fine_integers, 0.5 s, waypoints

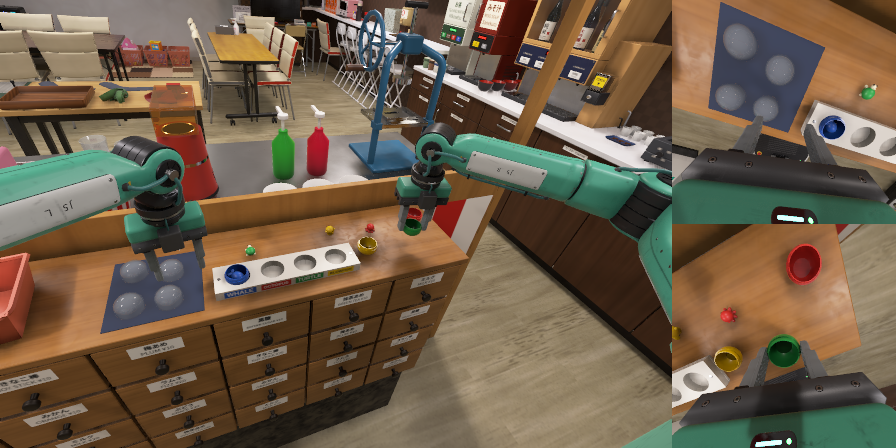R 623 -366 67, 0 -1 -100, -35 -94 1, 47. L 664 146 80, 1 -1 -100, 6 -100 1, 61. Camera 183 110 525, 68 -40 -61, -45 -89 9
62342,-36609,6663,30815,-5524,99,4675,66402,14560,7957,31343,939,84,6076

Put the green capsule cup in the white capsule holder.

63341,-23008,8620,30829,-5539,110,4370,66976,24692,5990,30309,8026,46,6076
